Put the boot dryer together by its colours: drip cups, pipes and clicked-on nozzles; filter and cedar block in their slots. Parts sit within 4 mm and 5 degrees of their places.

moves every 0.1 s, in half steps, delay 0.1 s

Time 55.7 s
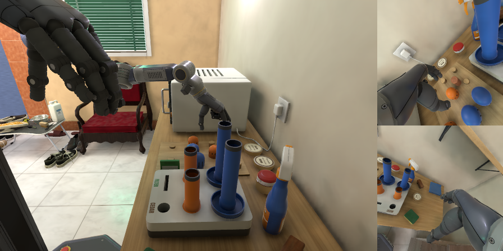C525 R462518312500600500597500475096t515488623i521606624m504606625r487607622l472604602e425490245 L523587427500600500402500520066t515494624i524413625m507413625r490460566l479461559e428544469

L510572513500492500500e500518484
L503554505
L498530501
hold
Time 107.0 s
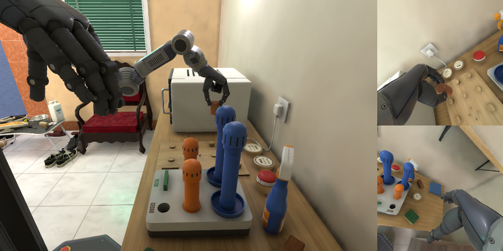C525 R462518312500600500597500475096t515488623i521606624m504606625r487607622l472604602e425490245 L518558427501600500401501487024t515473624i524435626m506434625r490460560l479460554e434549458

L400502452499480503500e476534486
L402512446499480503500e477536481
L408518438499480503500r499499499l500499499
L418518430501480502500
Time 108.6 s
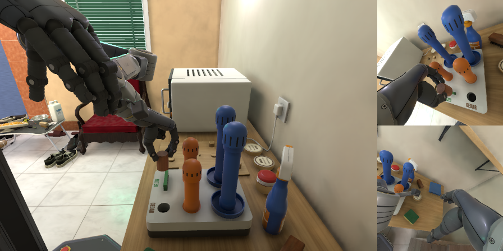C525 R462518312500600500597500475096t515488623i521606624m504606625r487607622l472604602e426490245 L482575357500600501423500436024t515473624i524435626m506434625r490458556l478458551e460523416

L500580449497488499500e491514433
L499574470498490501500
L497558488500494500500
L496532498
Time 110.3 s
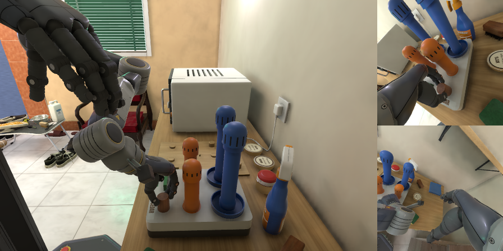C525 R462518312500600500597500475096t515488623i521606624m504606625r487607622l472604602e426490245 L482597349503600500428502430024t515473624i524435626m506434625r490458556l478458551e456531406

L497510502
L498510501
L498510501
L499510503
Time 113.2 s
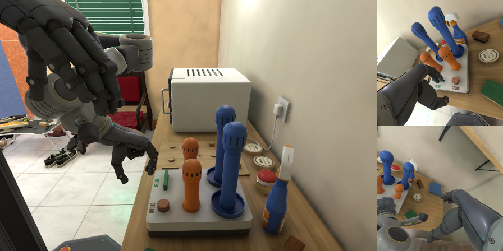C525 R462518312500600500597500475096t515488623i521606624m504606625r487607622l472604602e426490245 L467576348503600499416502445045t515483624i523424626m506423625r490460566l478460559e461514406

L466492525500520500500e505464520
L455488533500526500500e506458527
L445486541500532500500e502458531
L463490528501522502500e500474521
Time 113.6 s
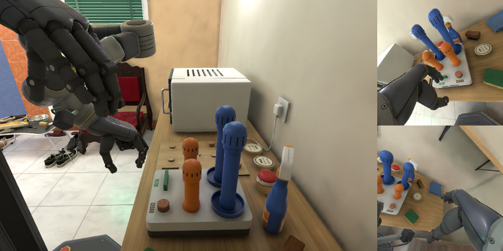C525 R462518312500600501597500475096t515488623i521606624m504606625r487607622l472604602e426490245 L457574356503600498406502465045t515483624i524424626m506423625r490460566l479461559e462502414

L485496511
hold
hold
hold
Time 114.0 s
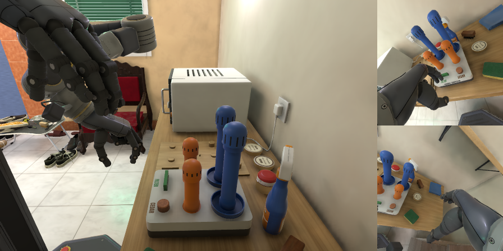C525 R462518312500600501597500475096t515488623i521606624m504606625r487607622l472604602e425490245 L456573357502600499405502468045t515483624i523424626m506423625r490460566l479461559e462501415

hold
hold
hold
L498500501
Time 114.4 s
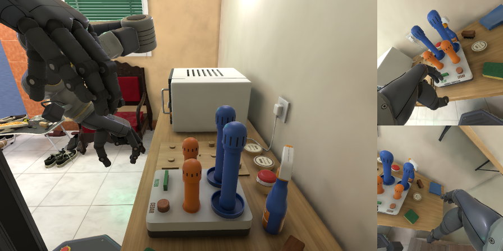C525 R462518312500600500597500475096t515488623i521606624m504606625r487607622l472604602e426490245 L455573357502600499405502468045t515483624i523424626m506423625r490460566l479461559e462501415

hold
hold
hold
hold
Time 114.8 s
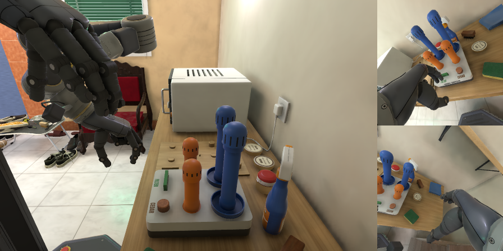C525 R462518312500600500597500475096t515488623i521606624m504606625r487607622l472604602e426490245 L456573357502600499405502468045t515483624i523424626m506423625r490460566l479461559e462501415

hold
hold
hold
hold
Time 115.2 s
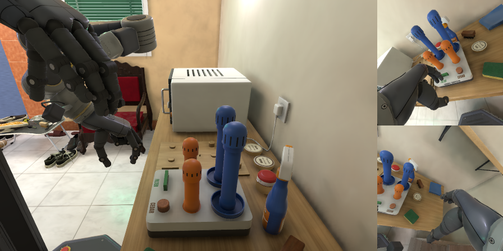C525 R462518312500600500597500475096t515488623i521606624m504606625r487607622l472604602e426490245 L456573357502600499405502468045t515483624i523424626m506423625r490460566l479461559e462501415

done
